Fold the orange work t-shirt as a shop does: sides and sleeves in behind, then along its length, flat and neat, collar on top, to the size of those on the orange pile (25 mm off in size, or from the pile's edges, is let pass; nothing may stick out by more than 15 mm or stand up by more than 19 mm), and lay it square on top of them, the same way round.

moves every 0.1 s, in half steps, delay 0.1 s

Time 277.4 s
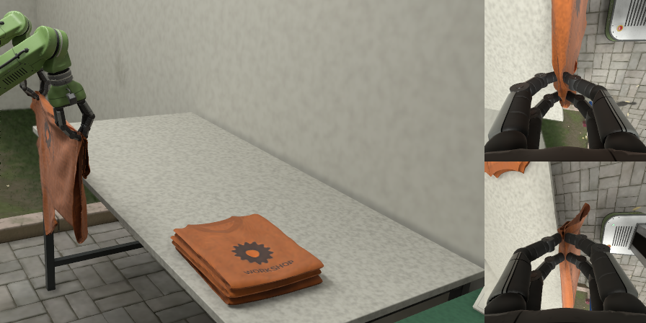C519 R399621627523596514416527453000t519489646i518505647m482508647r482492647e318598605 L329631756519598511415521452001t518500646i518483646m482490648r482506648e268592695

R503510503499500501500 L501508501
R504514504 L503512503499498501500
R509520505499500501500 L504518504
R511526505499498504500e507504501 L507520507499498501500e510514510
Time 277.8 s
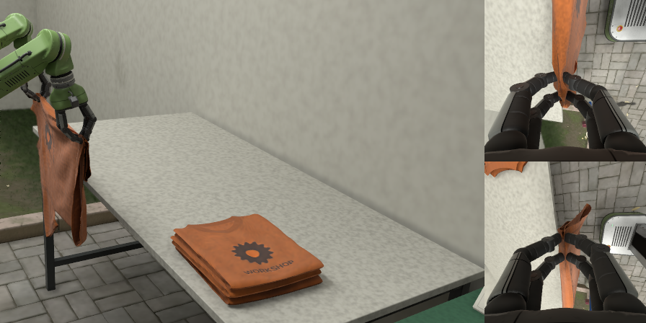C519 R400625628522597513416526452000t519489646i518506647m482508647r482492647e319599605 L330634757518598510415520451001t518500646i518483646m482490648r482506648e269592696

R513534507499498504500e516510504 L507528507500500503500e507510507
R516538509497500503500e509508503 L509532508499500504500e512512511
R517546511496500504500 L509536508497498503500
R516550512496498507500 L510538510497498503500
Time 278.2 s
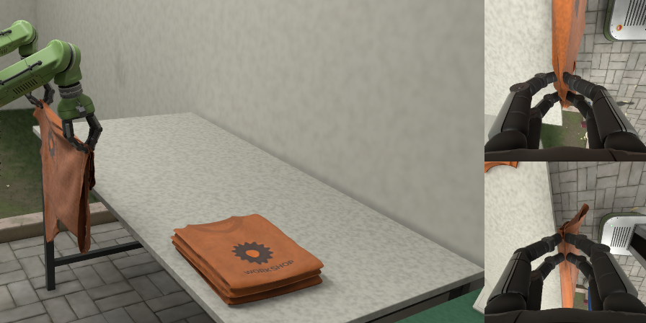C519 R404633630518598511415521451000t519489646i518506647m482508647r482492647e322600606 L332641758515598509415517451001t518500646i518483646m482490648r482506648e272595698

R516554512496498507500 L507544510497498506500
R516554509495500506500 L509544508497500506500
R516556509496500504500 L506544505499500504500
R514556508497500506500 L506544505497500503500
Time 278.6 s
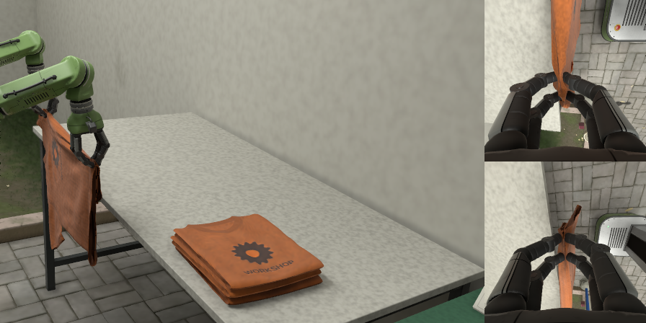C519 R407645633513599507415515450000t519489646i518506647m482508647r482492647e327603608 L334650760511599506414513450001t518500646i518483646m482490648r482506648e274597701

R513556507496500507500 L504546504496500504500
R513554507496500507500 L504544504497500506500
R512556508496500507500 L504546504497500506500
R512556508496500507500 L503544506497498506500
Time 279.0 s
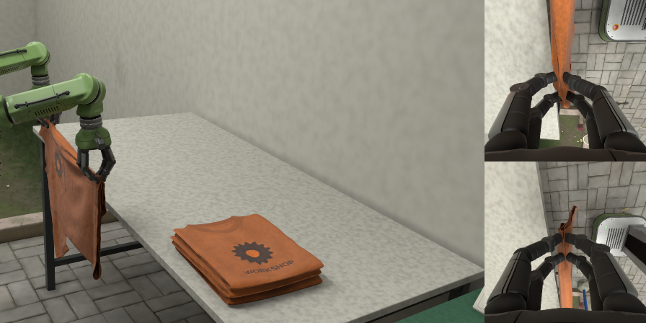C519 R410657635507600504414508449000t519489646i518506647m482508647r482492647e333605610 L336660761506600504414507450001t518500646i518483646m482490648r482506648e278599704

R510552507495500506500 L502540504497498506500
R509544505496500504500 L503536503497500506500
R506538503497500503500 L501530501496500504500
R504532501497500503500 L499526501497500503500
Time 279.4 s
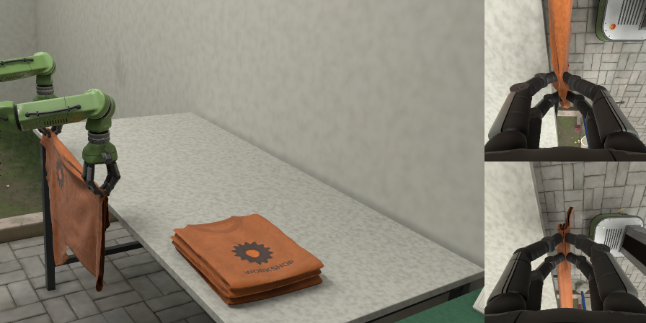C519 R412668636502600501414503449000t519489646i518506647m482508647r482492647e337606612 L337669762502600501414502449001t518501646i518484646m482490648r482506648e281600707

R503526500497500503500 L497520500500500503500
R501518499 L499516499500500503500
R500512500499500501500 L499510499
R500508500 L500504500
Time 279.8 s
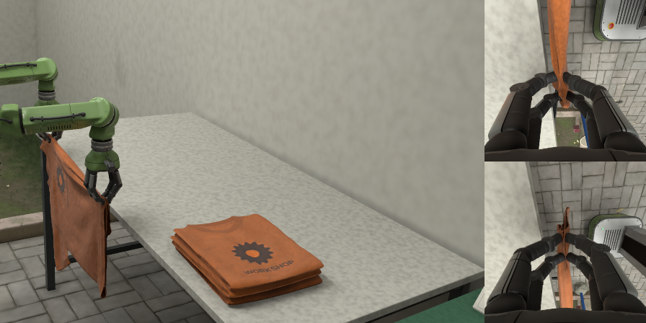C519 R413673637500600500414500449000t519489646i518506647m482508647r482492647e339607613 L336673762500600500414500449001t518501646i518484646m482490648r482506648e282601708

hold
hold
hold
hold
hold
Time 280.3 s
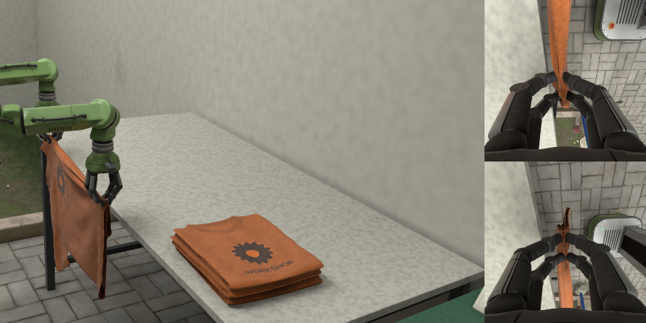C519 R413673637500600500414500449000t519489646i518506647m482508647r482492647e340607613 L337673762500600500414500449001t518501646i518484646m482490648r482506648e282601708

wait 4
B501500500
B506500500
B514500500
B522499500
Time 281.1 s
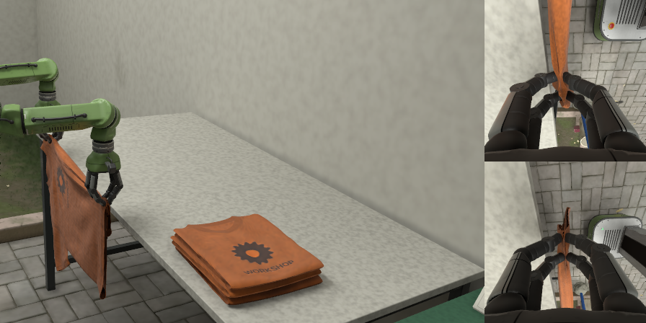C519 R415673637500600500414500449000t519489646i518506647m482508647r482492647e342607614 L338673763500600501414501449001t518501646i518484646m482490648r482506648e284601709

L503502503 B530499500
L503504503499500501500 B537499500
B543500500
L501500501 B548499500
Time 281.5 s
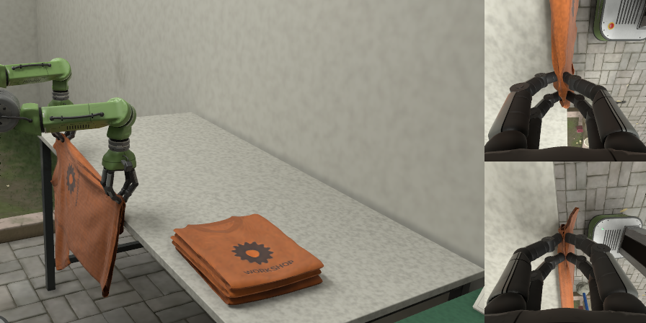C519 R428673645500600500414500449000t519489646i518506647m482508647r482492647e355607621 L351673771500600500414500449001t518501646i518484646m482490648r482506648e297601717

B552499500
B554499500
B556500500
B557499500
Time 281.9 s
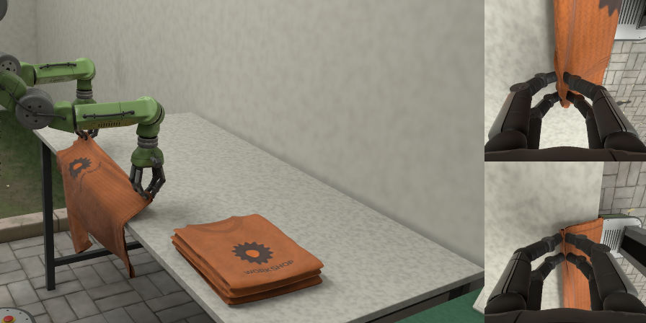C519 R447673657500600500414500449000t519489646i518506647m482508647r482492647e374607633 L371673782500600500414500450001t518501646i518484646m482490648r482506648e316601728

B556499500
B554499501
R497498497 B552499501
B548499500
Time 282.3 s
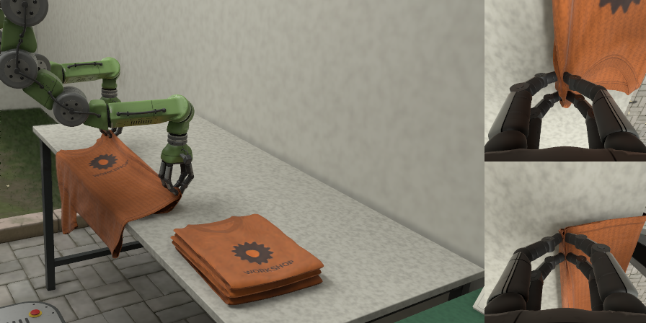C519 R467673669500600499414500449000t519489646i518506647m482508647r482492647e394607645 L391673794500600500414500449001t518501646i518484646m482490648r482506648e336601740

B543499499
B537500500
B530500500
B522500500
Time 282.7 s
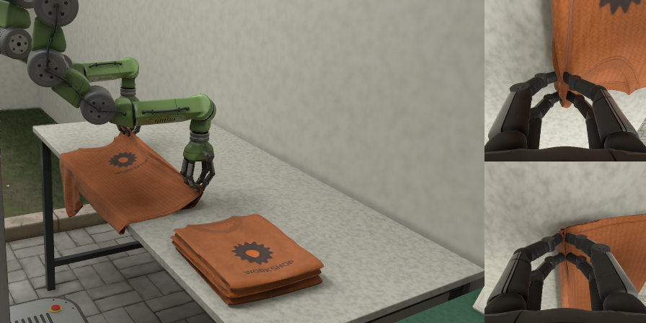C519 R481673677500600499414500449000t519489646i518506647m482508647r482492647e407607653 L405673803500600500414500449001t518501646i518484646m482490648r482506648e350601748

B515499500
hold
hold
hold
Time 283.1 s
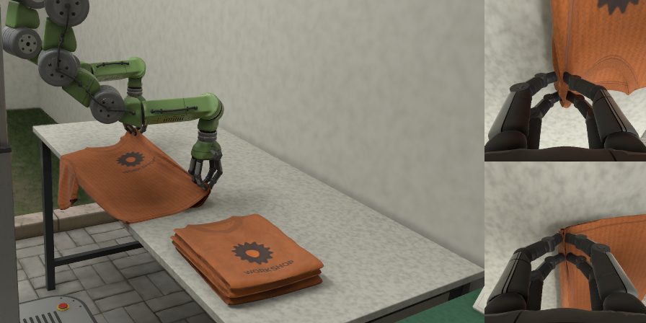C519 R485673679500600499414500449000t519489646i518506647m482508647r482492647e411607655 L408673804500600500414500449001t518501646i518484646m482490648r482506648e353601750

hold
hold
hold
hold
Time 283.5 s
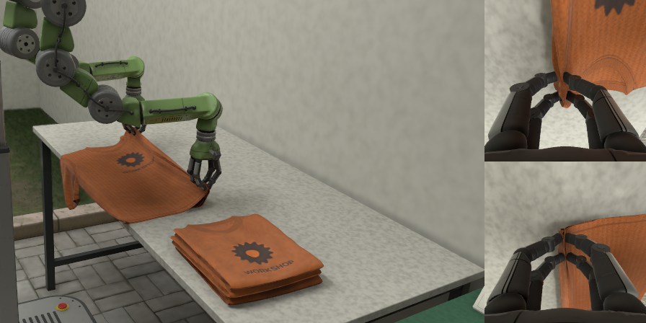C519 R484673679500600499414500449000t519489646i518506647m482508647r482492647e411607655 L407673804500600500414500449001t518501646i518484646m482490648r482506648e353601750

hold
hold
hold
hold
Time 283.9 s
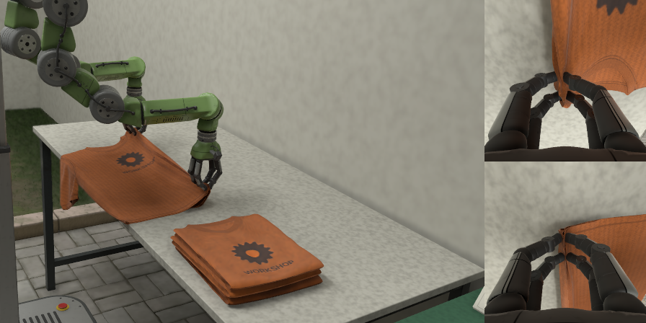C519 R484673679500600499414500449000t519489646i518506647m482508647r482492647e411607655 L407673804500600500414500449001t518501646i518484646m482490648r482506648e353601750

hold
hold
hold
hold
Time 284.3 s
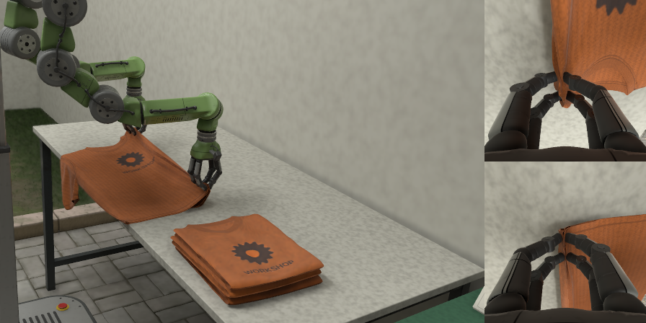C519 R484673679500600499414500449000t519489646i518506647m482508647r482492647e411607655 L408673804500600500414500449001t518501646i518484646m482490648r482506648e353601750

L499498499
hold
hold
hold
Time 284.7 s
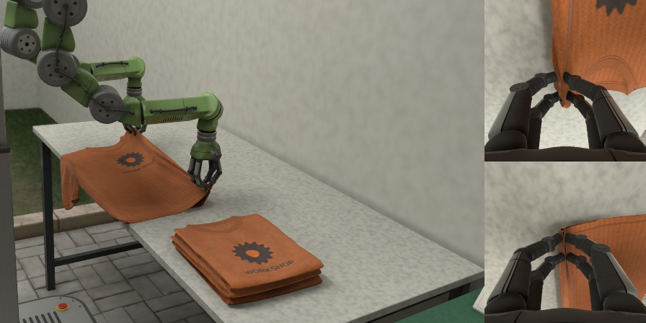C519 R484673679500600500414500449000t519489646i518506647m482508647r482492647e411607655 L408673804500600500414500449001t518501646i518484646m482490648r482506648e353601750

hold
hold
hold
hold
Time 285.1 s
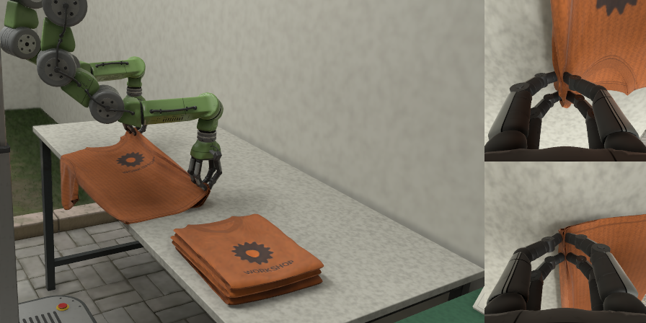C519 R484673679500600499414500449000t519489646i518506647m482508647r482492647e411607655 L408673804500600500414500449001t518501646i518484646m482490648r482506648e353601750

R500500500 L500500500
R503502503 L501502501
R510504507501500501500 L504504504499500501500
R516506509500498503500 L507508504497500506500
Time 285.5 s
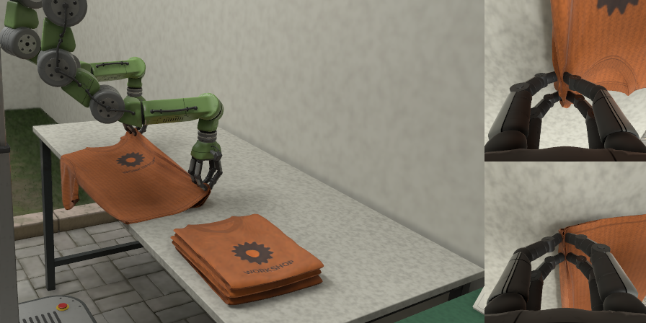C519 R485674680500600500414500449000t519489646i518506647m482508647r482492647e412607655 L408674805499600499414499449001t518501646i518484646m482490648r482506648e354601751

R522512512499498504500 L512512508496498507500
R526514516496498504500 L514516508496498507500
R529516519496498504500 L517516511496498507500
R529518519497496506500 L516518509495498509500
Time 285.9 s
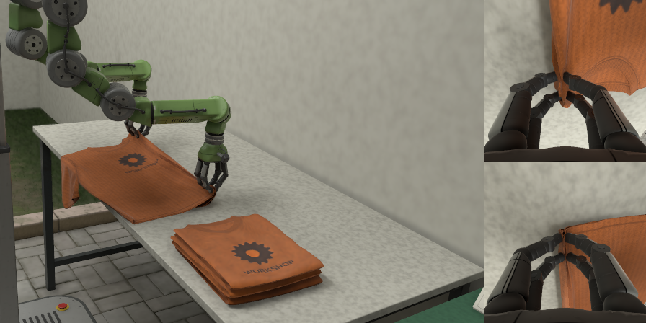C519 R491677683496600497415495448000t519489646i518506647m482508647r482492647e421604659 L411677806494600496414493449001t518501646i518484646m482490648r482506648e360599756

R530520518497496506500 L516518509495496509500
R530520518497496506500 L516520509496496510500
R529520516497496506500 L514518508496496510500
R527518515497496506500 L513516507496498507500
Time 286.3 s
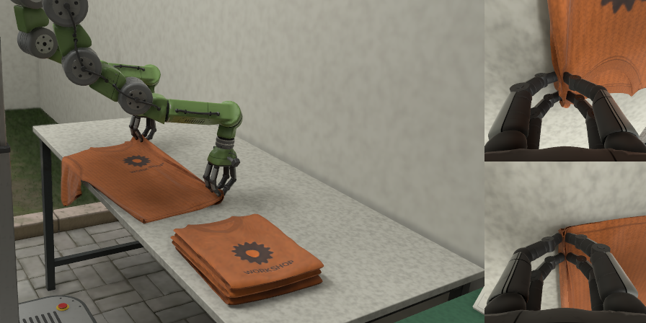C519 R497682687491599495417490445000t519489646i518506647m482508647r482492647e432600664 L415682808486599492417484447001t518501646i518484646m482490648r482506648e369596763

R522514512497498503500 L510514507497498506500
R516510509499498501500 L507512504497498506500
R509508505499498501500 L503506503
R504502501 L501502501499498501500
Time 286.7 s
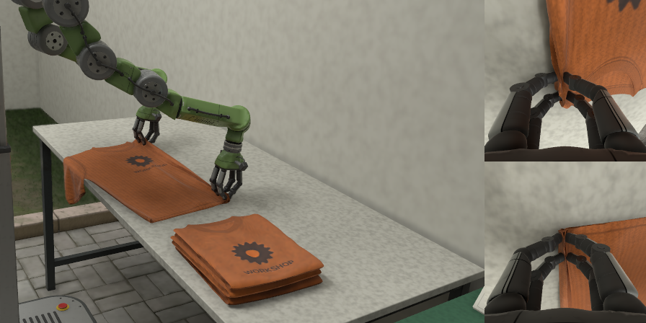C519 R501685689488599493418486444000t519489646i518506647m482508647r482492647e441595667 L417684810482598490418480447001t518501646i518484646m482490648r482506648e374594768

R500500500
R499498499500500500500
hold
hold
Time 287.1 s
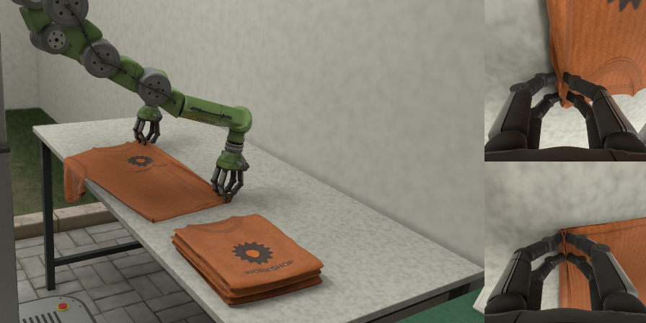C519 R502685689488599493418486444000t519489646i518506647m482508647r482492647e442594668 L417685810482598489418479446001t518501646i518484646m482490648r482506648e375593768

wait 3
Li500536480
Rt500519490i500470480m500470481r500530481 Lt501483488i500530485m500532480r500470479
Rt500501498i500494494m500493494r500507494 Lt501506497i500509496m500507493r500495493
Rt500484501i500519499m500517499r500483499 Lt501526500i500488500m500482498r500521498
Rt500480501i500525500m500523500r500476500 Lt500530500i500480501m500475499r500527499
Rt500478502i500529501m500526501r500473501 Lt500530501i500476503m500471501r500531501
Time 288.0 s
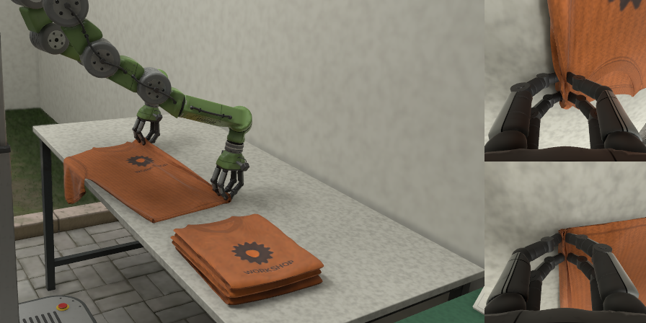C519 R502685689488599493418486444013t519482646i518511645m482513645r482487645e442594668 L417685810482598489418479446016t519515646i518483645m482486645r482513645e375593768

Rt500490501i500516501m500514501r500485501 L497496497t500514500i500487501m500484500r500517500
Rt500498500i500505500m500505500r500495500 Lt500504500m500495500r500505500
Rm500499500r500501500
Li500501500
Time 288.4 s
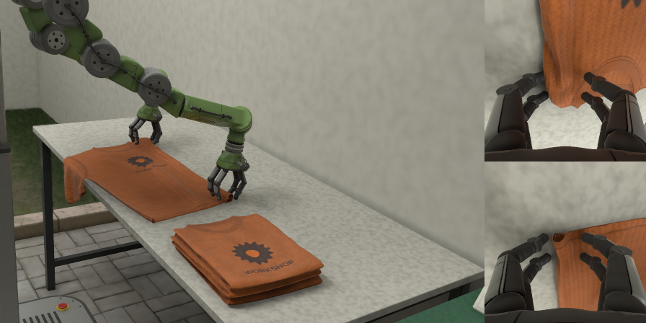C519 R502685689488599493418486444048t519468647i518532647m482532647r482467647e442594668 L417684810482598489418479446054t518535646i518465646m482465646r482536646e375593768

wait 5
L499498499
R500496500501500499500 L501498501501500499500
R503494503501500496500 L504496504503500497500
R509490505504500493500 L510490507503500494500
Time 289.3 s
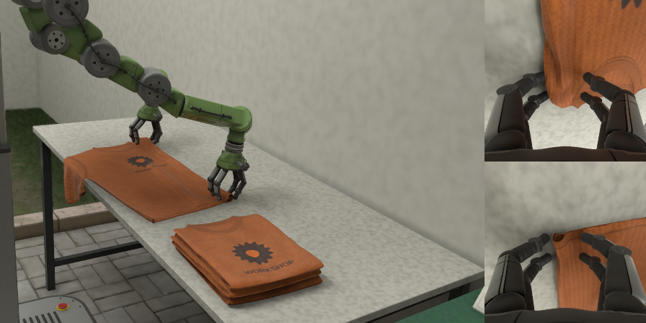C519 R502685689488599493418487444046t519469647i518531647m482531647r482469647e442594668 L417684810482598490418480446053t518535646i518466646m482466646r482534646e375593768

R512486508507500490500 L514484508505500491500
R513478507508500488500 L514478508507500490500
R510474507507500487500 L513476507507500490500
R509472505505500489500 L511472505504500490500
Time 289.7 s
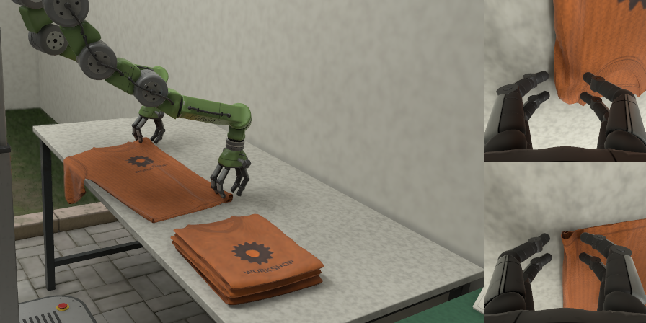C519 R505681691496600498418495444046t519469647i518531647m482531647r482469647e437597666 L421681812488599494417487445053t518535646i518466646m482466646r482534646e373594766

R507470504507500490500 L511470505504500490500
R506470503505500491500 L509468503505500491500
R503472503504500493500 L506470503504500493500
R501478501 L503478500503500494500
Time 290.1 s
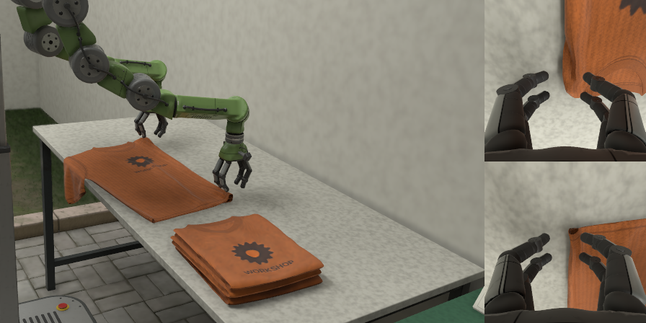C519 R507676693503600502418503444046t519469647i518531647m482531647r482469647e433599664 L423675813495600497417494445053t518535646i518466646m482466646r482534646e371594764

R499486499501500499500 L500484500
R499492499 L497492497501500499500
L499496499
hold
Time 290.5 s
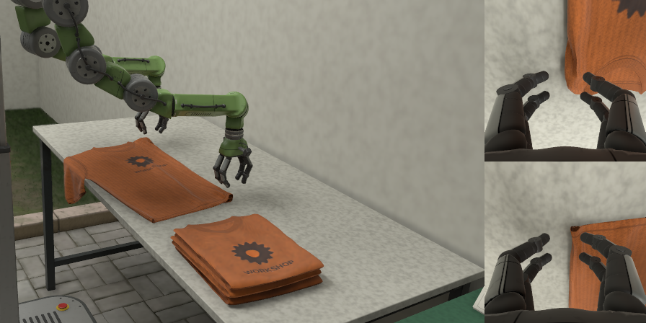C519 R508673693504600503418505444046t519469647i518531647m482531647r482469647e433599664 L424673813497600498417497445053t518535646i518466646m482466646r482534646e369594763

hold
Re504484501 Le504486504
Re506482503 Le504498504
hold
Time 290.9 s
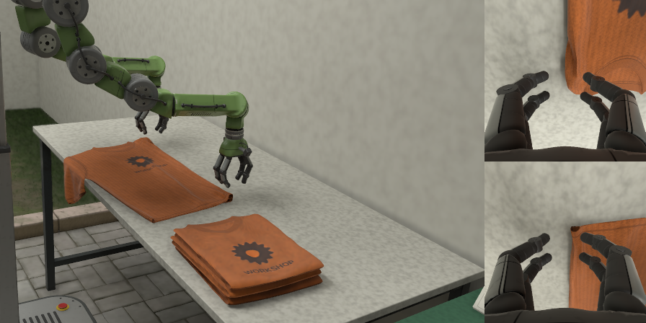C519 R508673693504600503418505444046t519469647i518531647m482531647r482469647e433597664 L424672814497600498417497445053t518535646i518466646m482466646r482534646e370593763

hold
hold
R494496497 L493498496
R490496493 L488496492
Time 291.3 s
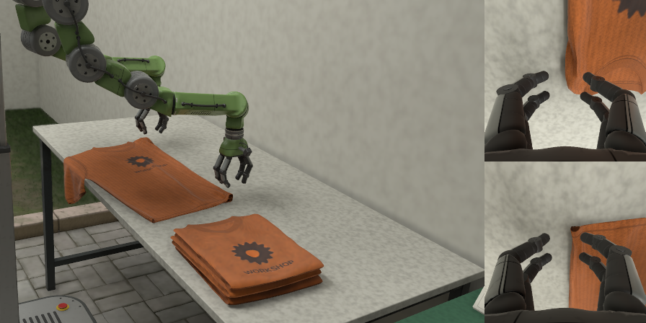C519 R508673693504600503418505444046t519469647i518531647m482531647r482469647e433597664 L424673814497600498417497445053t518535646i518466646m482466646r482534646e369594763

R483494486 L478492485501498499500
R475492482499498501500 L468490478
R465490475497498503500 L458490471501498499500
R460490470499498504500 L451490465501496499500
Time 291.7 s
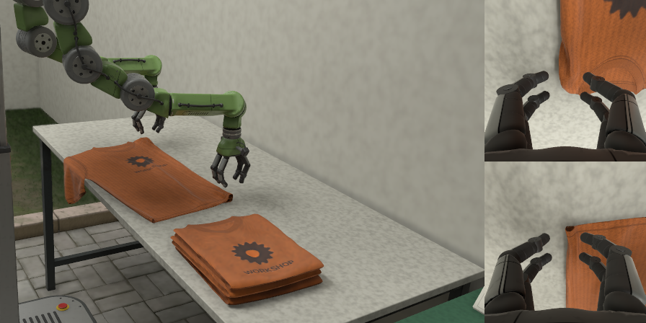C519 R504672690504600502418504443046t519469647i518531647m482531647r482469647e428599662 L419671810498600499417498444053t518535646i518466646m482466646r482534646e363597758

R452490466497498506500 L441490458500496497500
R448490462 L434492454500496497500
R445494459497496503500 L431494451501496499500
R444498460 L432498449500494500500
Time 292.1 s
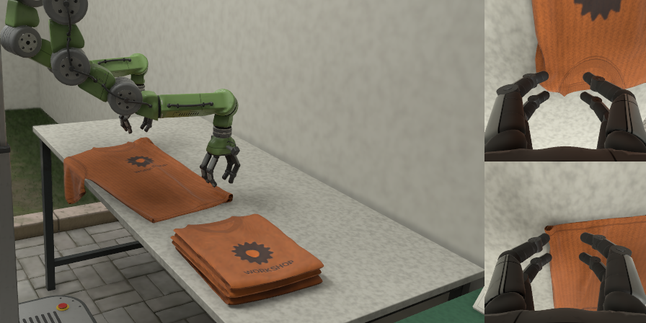C519 R494670683501600501419501442046t519469647i518531647m482531647r482469647e418602657 L407669801500600500419500442053t518535646i518466646m482466646r482534646e350600746

R445500459499496501500 L432502449
R444504458499496501500 L431506448500496500500
R444508458499496501500 L431508448500496500500
R442510456500496500500 L429512447499496501500
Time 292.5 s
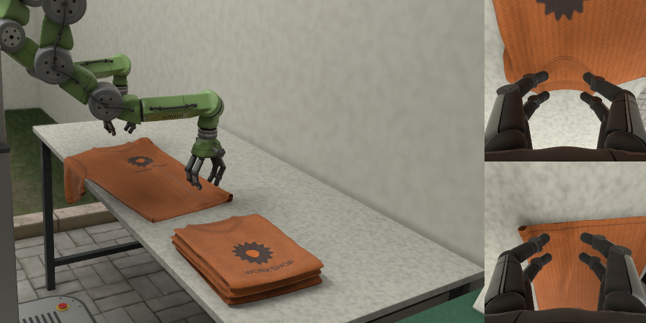C519 R482671674500600500421500439046t519469647i518531647m482531647r482469647e406605652 L393670791501600501421501439053t518535646i518466646m482466646r482534646e337601734

R499498499500500500500 L499500499500500500500
L527494520
hold
hold
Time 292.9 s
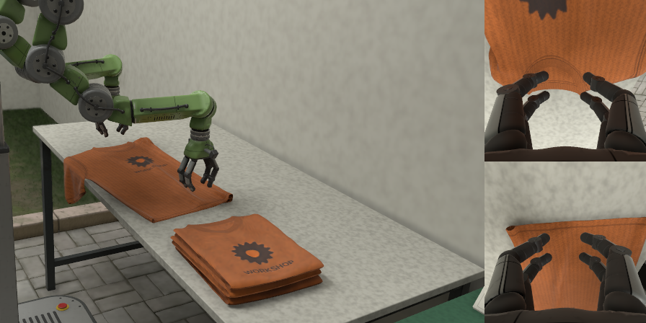C519 R480671673501600500421501439046t519469647i518531647m482531647r482469647e406605652 L390670789501600501421501439052t518535646i518466646m482466646r482534646e337601734

hold
hold
Re500498500 Le500512500
hold
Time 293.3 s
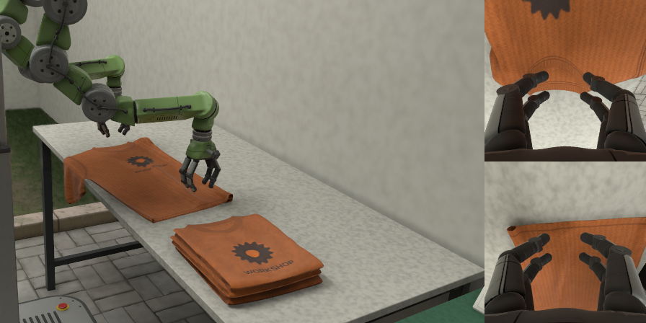C519 R481671673500600500421500439046t519469647i518531647m482531647r482469647e406605652 L391670789501600501421501439052t518535646i518466646m482466646r482534646e337601734

hold
hold
hold
hold
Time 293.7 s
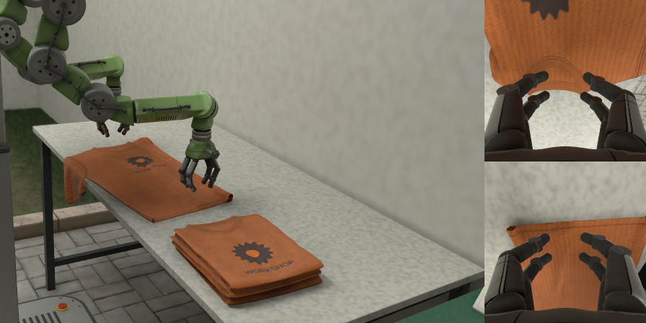C519 R481671673500600500421500439046t519469647i518531647m482531647r482469647e406605652 L391670789501600500421501439052t518535646i518466646m482466646r482534646e337602734

hold
hold
hold
hold
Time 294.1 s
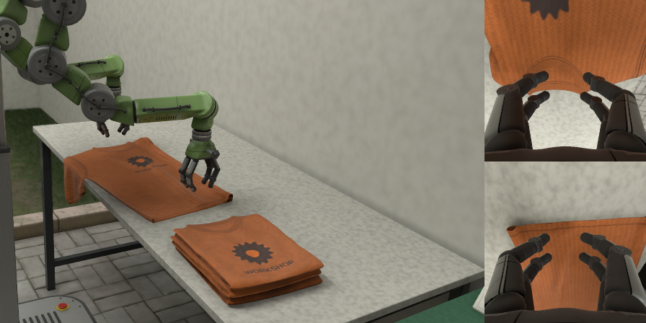C519 R481671673501600500421500439046t519469647i518531647m482531647r482469647e406605652 L391670789501600501421501439052t518535646i518466646m482466646r482534646e337602734

hold
hold
hold
hold
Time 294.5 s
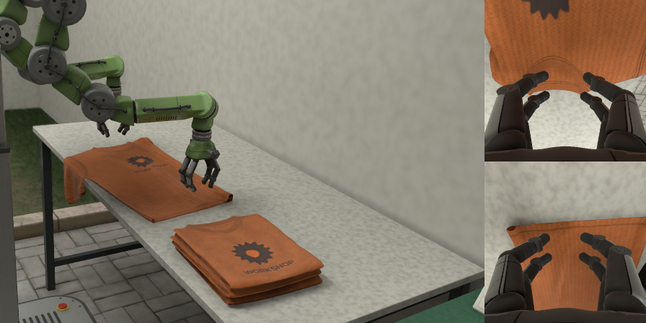C519 R481671673500600500421500439046t519469647i518531647m482531647r482469647e406605652 L391670789501600501421501439052t518535646i518466646m482466646r482534646e337602734

L496500499
L494504497
Re501498501 L493508493e496516496
L490510490
L486512489500498500500
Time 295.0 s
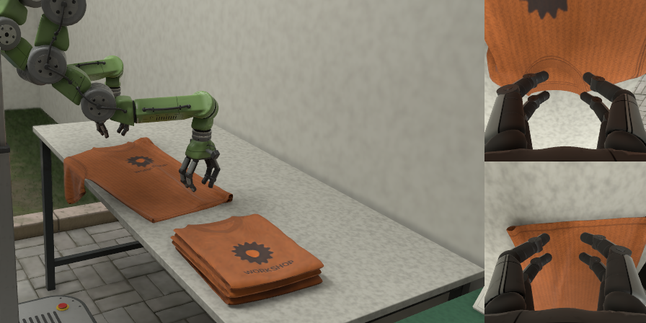C519 R481671673501600500421500439046t519469647i518531647m482531647r482469647e406605652 L390671789501600501421501439052t518535646i518466646m482466646r482534646e336604733

L483514486
L478514482497498500500
L474512478
L472510477
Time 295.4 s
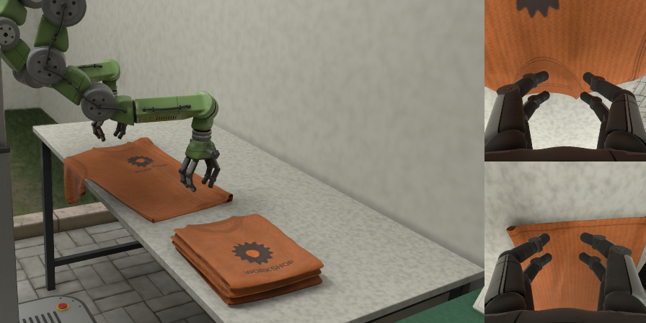C519 R481671673500600500421500439046t519469647i518531647m482531647r482469647e406605652 L386674786501600499422500438052t518535646i518466646m482466646r482534646e333605729

L470506477500498500500
L468502475
L499500499500500500500
hold
